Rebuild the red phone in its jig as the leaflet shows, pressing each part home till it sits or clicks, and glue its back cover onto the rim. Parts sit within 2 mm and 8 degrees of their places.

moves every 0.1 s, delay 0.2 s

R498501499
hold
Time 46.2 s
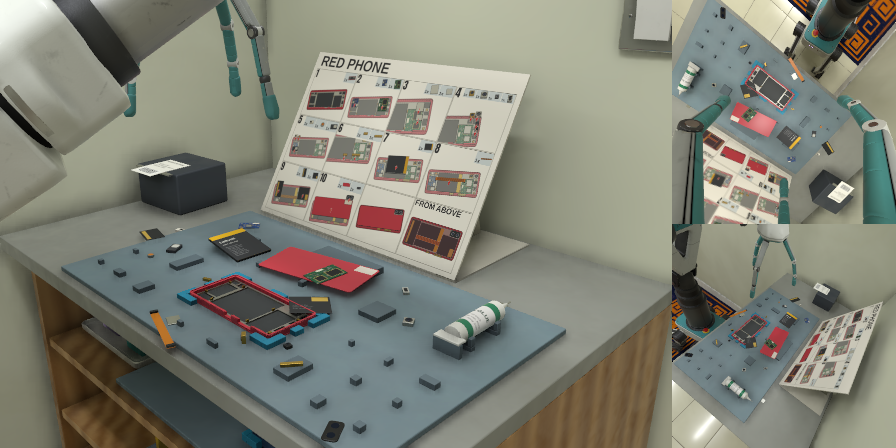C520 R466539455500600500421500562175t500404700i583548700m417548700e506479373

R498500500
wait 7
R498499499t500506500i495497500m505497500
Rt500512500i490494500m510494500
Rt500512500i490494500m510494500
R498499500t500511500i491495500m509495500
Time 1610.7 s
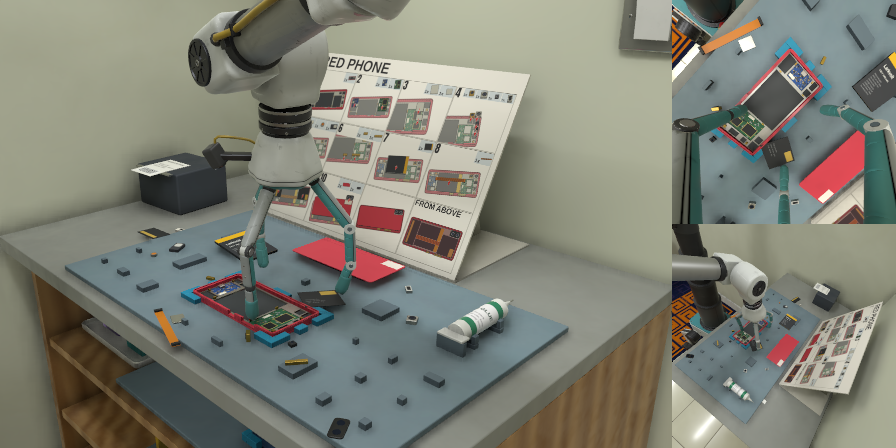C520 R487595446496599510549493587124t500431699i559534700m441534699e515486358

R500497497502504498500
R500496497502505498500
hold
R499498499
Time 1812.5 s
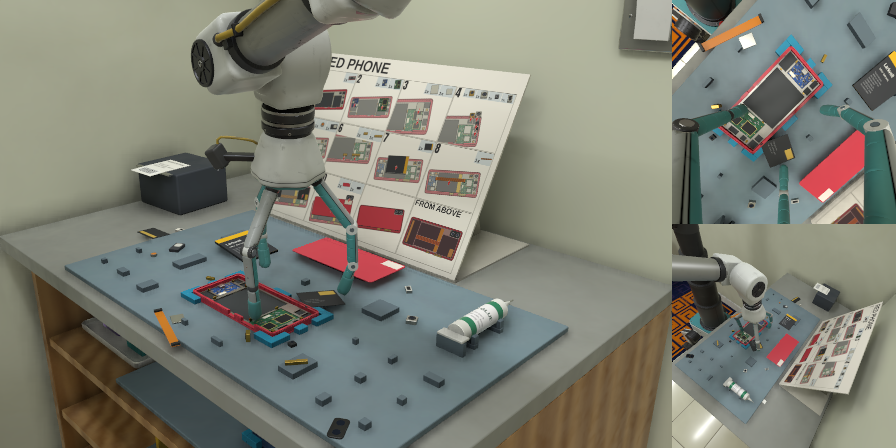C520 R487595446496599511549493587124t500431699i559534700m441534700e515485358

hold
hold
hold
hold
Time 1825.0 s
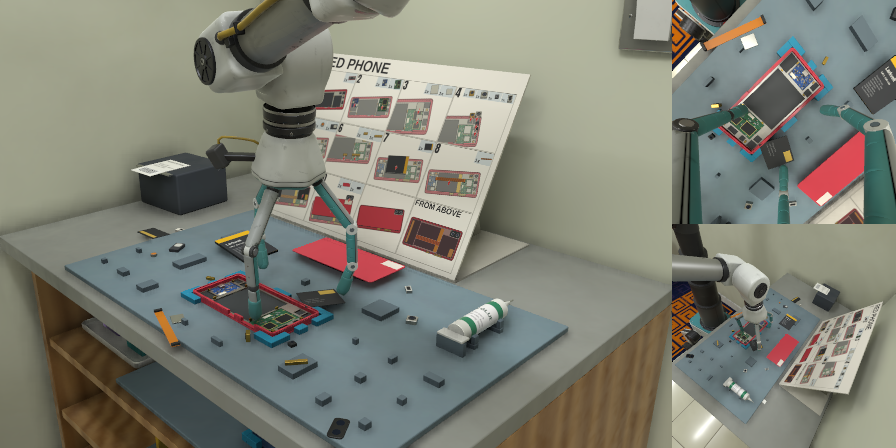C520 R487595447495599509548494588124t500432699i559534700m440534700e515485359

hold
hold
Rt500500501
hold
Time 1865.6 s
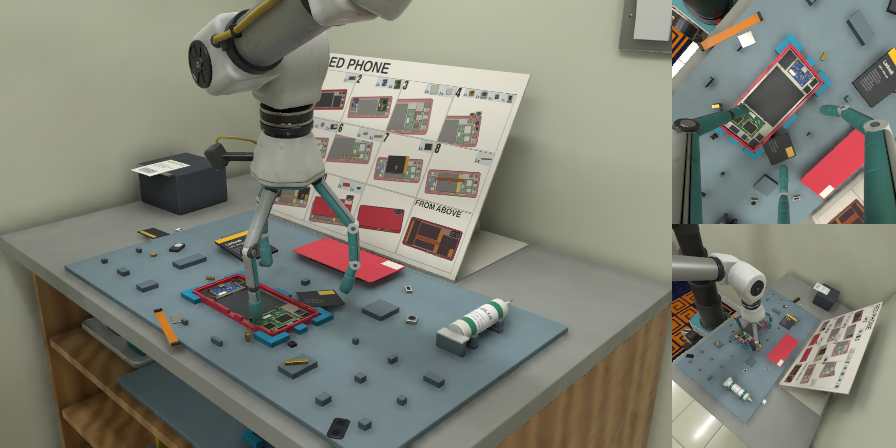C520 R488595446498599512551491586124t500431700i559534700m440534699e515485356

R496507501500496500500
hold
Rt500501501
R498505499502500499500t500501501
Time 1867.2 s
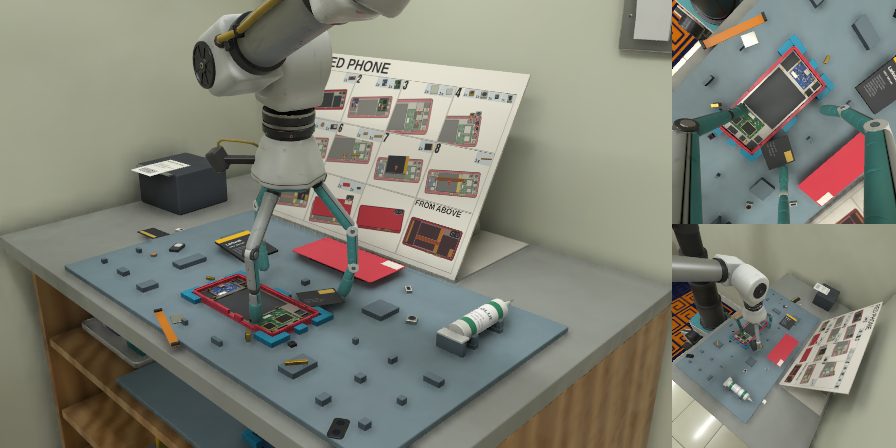C520 R487596446496599510547494588124t500431700i559534700m440534699e515485359

Rm501500500
R498505499
R499500499503503499500
R500495498503505498500
R500495498
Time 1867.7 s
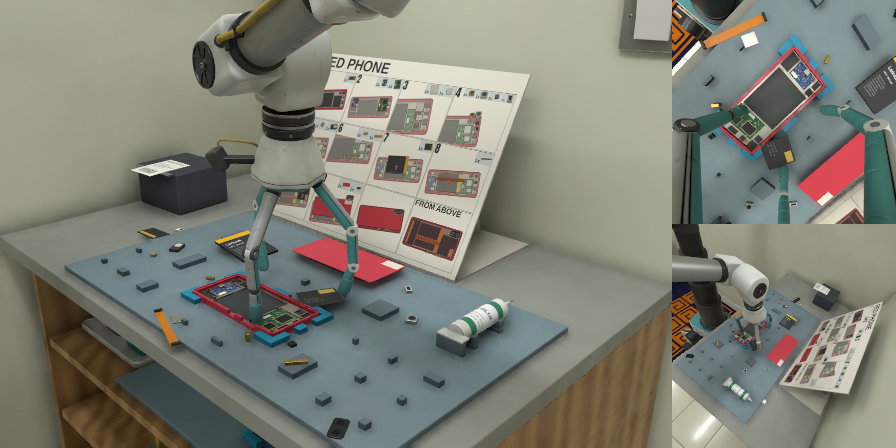C520 R487596446496599510547494588124t500432700i559534700m441534699e515485359

hold
Rt500499499
hold
R498504500500500500500
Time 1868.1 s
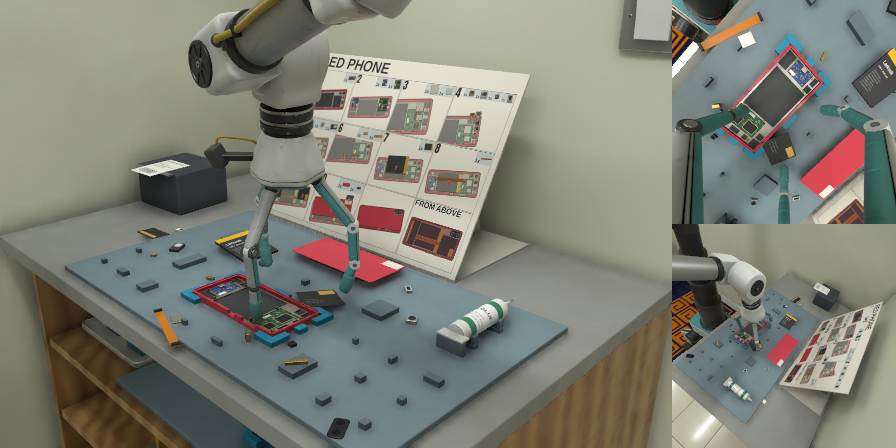C520 R488594446498599512551491586123t500433700i559534700m441534699e515485357

R498509500t500499500
R497510500499498501500
R497508501500496501500
R497507501500496500500
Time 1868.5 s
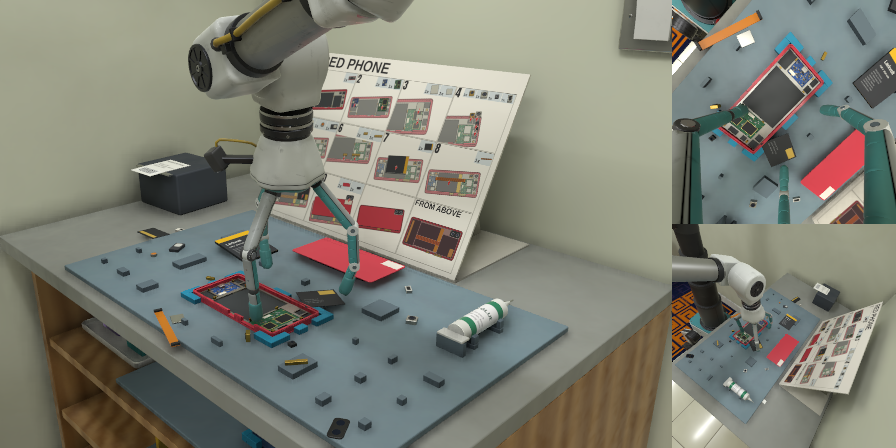C520 R488595446498599512551491586124t500432699i559534700m441534699e515485357

hold
hold
hold
hold
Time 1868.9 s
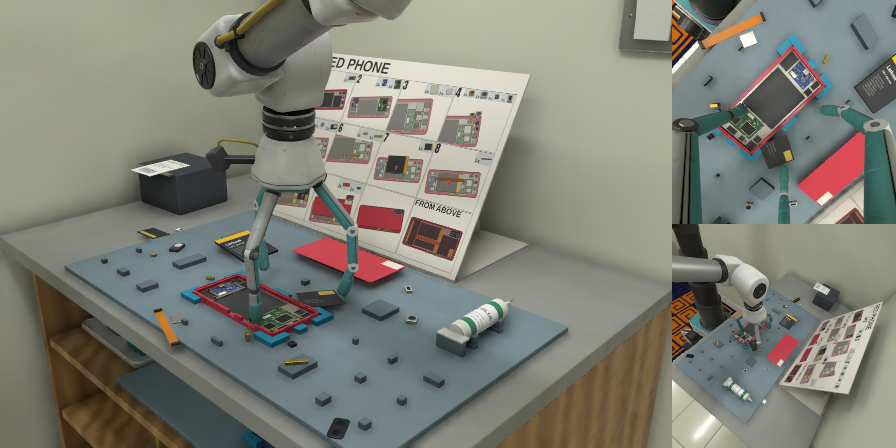C520 R487596447496599510548493588124t500431699i559534700m441534699e515485359

hold
hold
Rt500500501
hold
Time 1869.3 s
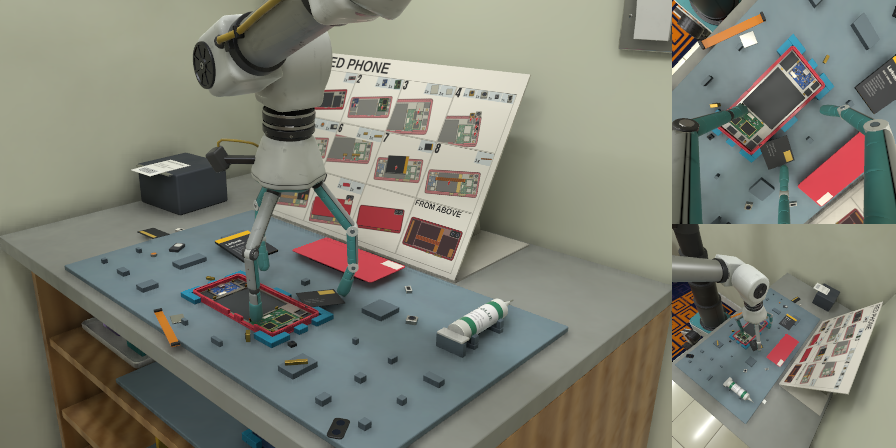C520 R487596447496599510548494588124t500431699i559534700m441534699e515485359

hold
hold
hold
hold
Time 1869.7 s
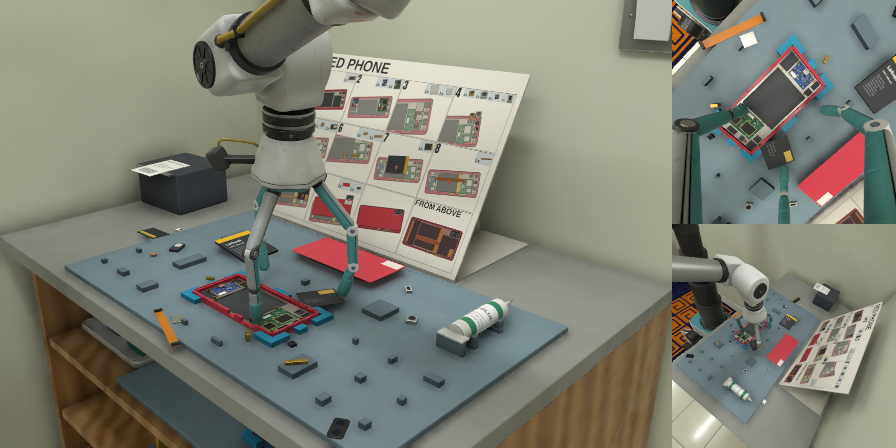C520 R487596447496599510548494588124t500432700i559534700m441534699e515485359

hold
hold
hold
hold
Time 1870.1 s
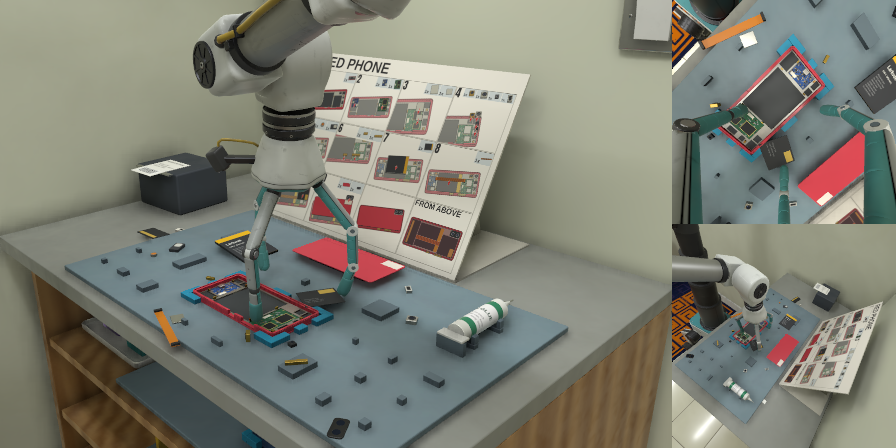C520 R487596447496599510548494588124t500431700i559534700m441534699e515485359

hold
R498505498m500500501
R499500497502502499500
R500495497503504498500
R500495497503505498500m500499500
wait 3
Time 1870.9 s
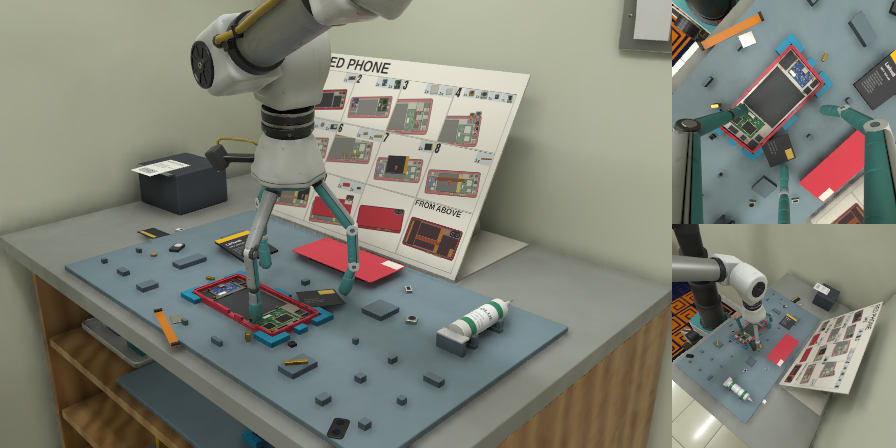C520 R488595446497599511550492586124t500431700i559534700m441534700e515485357

R499504500500500500500
R498508500499499501500
R497509501499497501500
R496508501500495500500
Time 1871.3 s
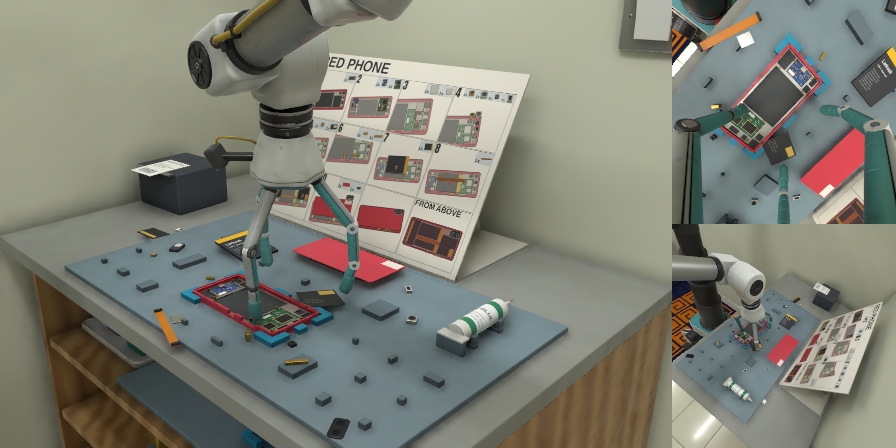C520 R488595446498599512552491585124t500431700i559534700m441534700e515485356

Rt500500499
Rt500501500
R498506499501499499500
hold
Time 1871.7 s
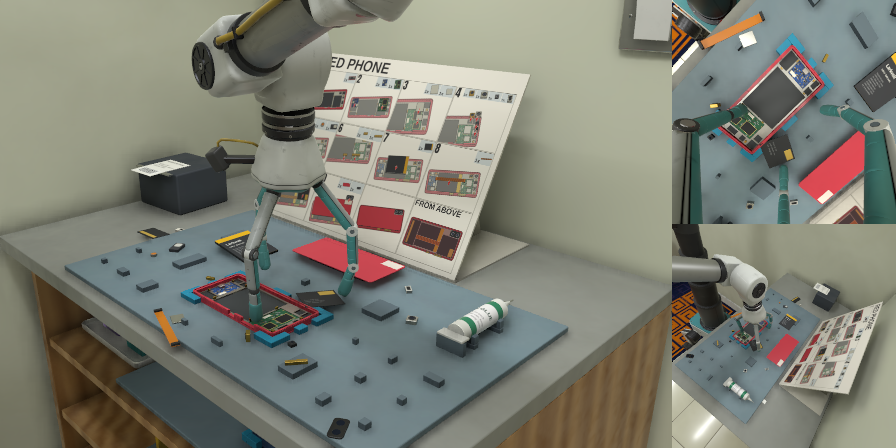C520 R487596446496599511548493587124t500431699i559534700m441534700e515486358

hold
hold
hold
hold
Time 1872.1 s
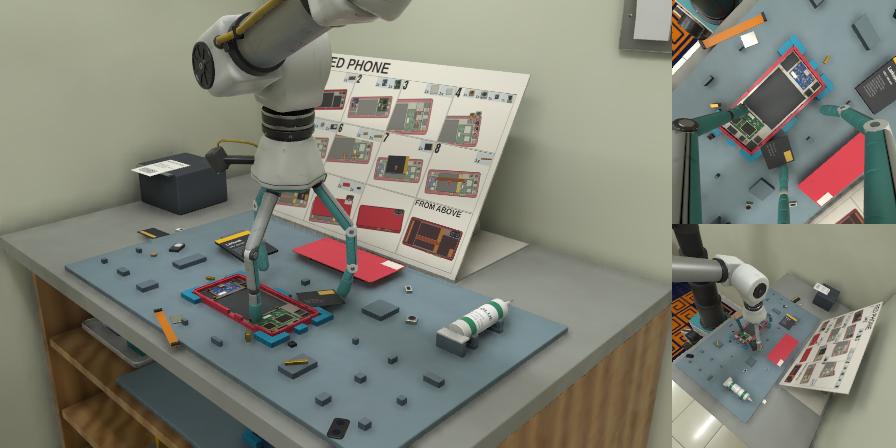C520 R487596446496599510547493588124t500432699i559534700m441534700e515486359

hold
hold
Rt500500501
hold
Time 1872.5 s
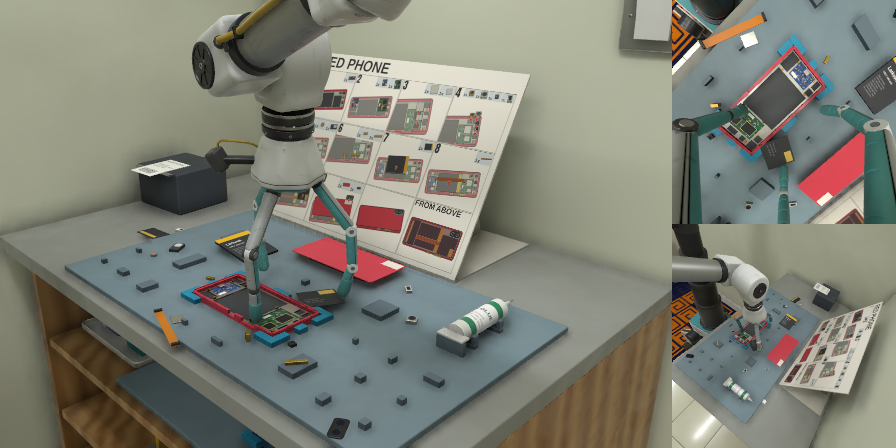C520 R487596446496599510547493588124t500432699i559534700m441534700e515486359

Rm500500499
hold
hold
Rm501500500
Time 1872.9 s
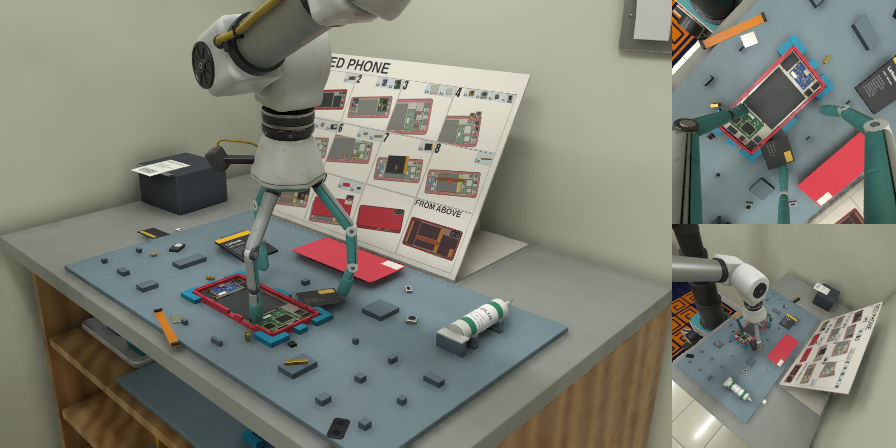C520 R487596446496599510547493588124t500431699i559534700m440534700e515486359

hold
R499505499
R499500498502503499500
R500495497503505498500
R500495497t500501501m500500501
hold
